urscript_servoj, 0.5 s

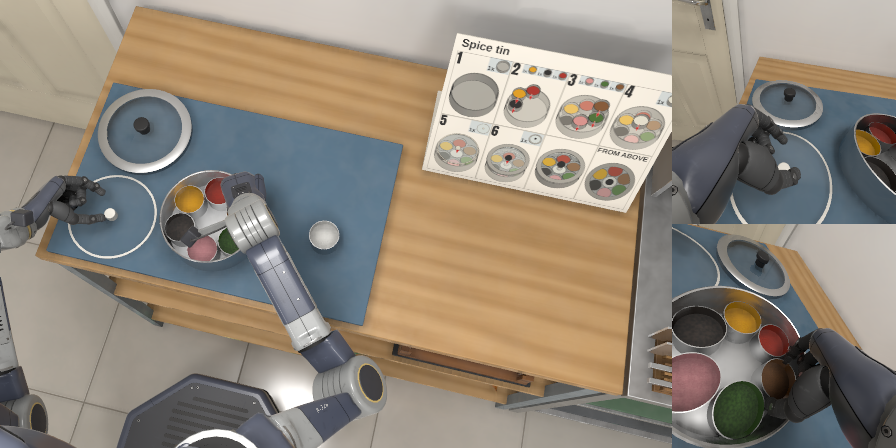R joints 33 43 -69 91 34 -68 11, 531 -57 64, 0 0 -100, 85 53 0, 35, tips 16 13 125, 15 80 125, 6 45 62, -10 43 56, -22 41 51. L joints 65 0 -41 110 39 -70 11, 474 206 83, 23 -65 -72, -94 -34 0, 22, tips 15 -21 125, 15 -73 126, 6 -43 75, -9 -40 66, -22 -39 60. Torso joints 643. Base. Camera 164 -326 1212, 31 7 -95, 23 -97 0
servoj([0.5687, 0.7552, -1.2086, 1.5894, 0.5999, -1.1919, 0.2001]) # right
rq_move(163) # right
set_thumb([0.016, 0.013, 0.125]) # right
set_index([0.015, 0.080, 0.125]) # right
set_middle([0.006, 0.045, 0.062]) # right
set_ring([-0.010, 0.043, 0.056]) # right
set_little([-0.022, 0.041, 0.051]) # right
servoj([1.1326, -0.0074, -0.7129, 1.9169, 0.6833, -1.2300, 0.1936]) # left
rq_move(197) # left
set_thumb([0.015, -0.021, 0.125]) # left
set_index([0.015, -0.073, 0.126]) # left
set_middle([0.006, -0.043, 0.075]) # left
set_ring([-0.009, -0.040, 0.066]) # left
set_little([-0.022, -0.039, 0.060]) # left
set_torso([0.643])
set_base([0.000, 0.000, 0.0000])

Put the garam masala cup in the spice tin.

servoj([0.5781, 0.7537, -1.2288, 1.5819, 0.5992, -1.1722, 0.2033]) # right
rq_move(151) # right
set_thumb([0.016, 0.011, 0.125]) # right
set_index([0.015, 0.082, 0.125]) # right
set_middle([0.006, 0.045, 0.063]) # right
set_little([-0.021, 0.041, 0.052]) # right
servoj([1.1327, -0.0082, -0.7128, 1.9151, 0.6835, -1.2284, 0.1918]) # left
rq_move(199) # left
set_index([0.015, -0.072, 0.125]) # left
set_middle([0.006, -0.043, 0.074]) # left
set_ring([-0.010, -0.041, 0.066]) # left
set_little([-0.021, -0.039, 0.060]) # left
set_base([0.000, 0.000, -0.0001])
